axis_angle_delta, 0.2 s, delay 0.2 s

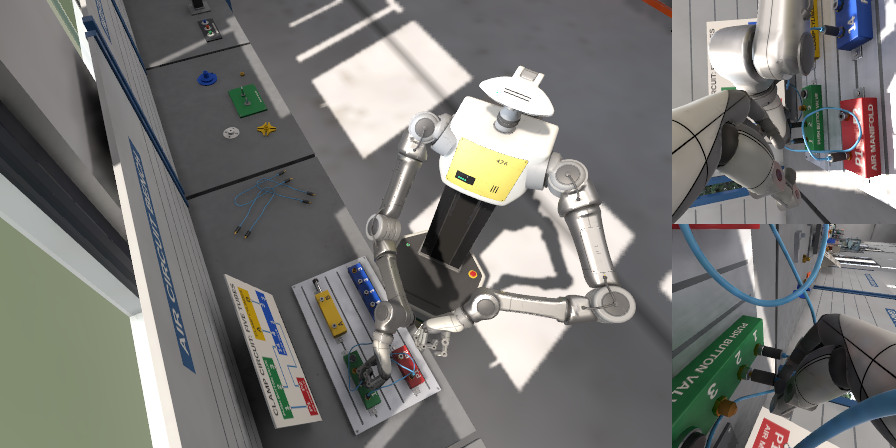R 854 -66 102, 72 -44 -54, 52 86 0, 0, tips 18 44 123, 19 60 125, 7 47 80, -11 43 71. L 697 81 187, 69 15 -70, -22 98 -1, 14, tips 16 -29 122, 18 -73 124, 6 -47 80, -11 -43 71. Base. Camera 1115 -16 1406, -48 -26 -84, -48 87 0

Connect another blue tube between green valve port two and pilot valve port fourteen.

right position: 0.1 0.0 -2.2; rotation: -0.08 0.94 -0.34 0.5; thumb: 0.1 0.5 -0.3; index: 0.1 -0.8 -0.4; middle: 0.0 0.0 -0.3; ring: 0.0 0.0 -0.3
left position: 0.0 0.0 0.0; gripper: 1.4; thumb: 0.0 0.0 -0.1; index: 0.0 0.0 0.0; middle: 0.0 0.0 0.0; ring: 0.0 0.0 0.0
base: 0.0 0.0 0.0
